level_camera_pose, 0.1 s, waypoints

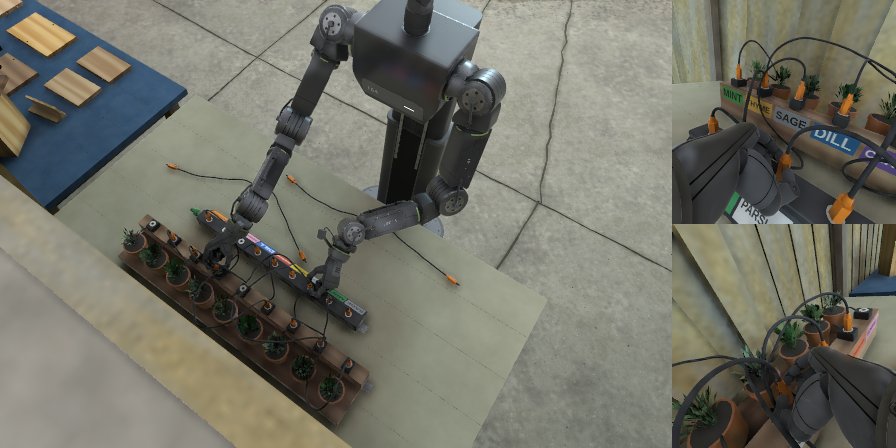R -321 1196 541, 0 56 -83, -98 16 11, 1, tips 13 30 90, 16 50 92, 5 38 53, -8 37 46, -19 36 43. L -76 1263 522, -76 63 -16, -22 -1 98, 1, tips 17 -30 90, 16 -50 92, 6 -38 52, -9 -36 47, -18 -35 43. Base. Camera 1314, 0 87 50, 100 0 0
R420799385500556417402516511001t500500500i500500500m500500500r500500500l500500500 L481816381424563484478499598001t500500500i500500500m500500500r500500500l500500500 B500500500

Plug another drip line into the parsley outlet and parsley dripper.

R420802385498557418401512511000t505523484i504478482m500499500 L481818381431570482478503597000t502479485i505522484m500501501l501501500
